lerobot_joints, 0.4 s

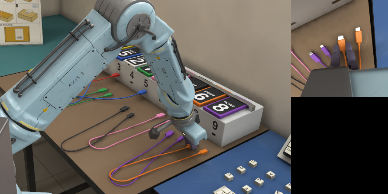R joints 64 43 16 106 -51 20 42, 398 -461 16, 17 -29 -94, -86 -51 0, 14. Torso joints 458. Base. Camera -579 -297 679, 88 -3 -47, 0 -100 6
{"j1.pos": 64.3, "j2.pos": 42.6, "j3.pos": 16.0, "j4.pos": 105.6, "j5.pos": -50.8, "j6.pos": 20.3, "j7.pos": 42.0, "grip.pos": 20, "t1.pos": 458.4, "forward.pos": 0.0, "left.pos": 0.0, "turn_left.pos": 0.0}

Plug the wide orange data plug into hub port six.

{"j1.pos": 59.2, "j2.pos": 41.2, "j3.pos": 16.8, "j4.pos": 104.3, "j5.pos": -49.6, "j6.pos": 24.0, "j7.pos": 42.4, "grip.pos": 0, "t1.pos": 458.5, "forward.pos": 0.0, "left.pos": 0.0, "turn_left.pos": 0.0}
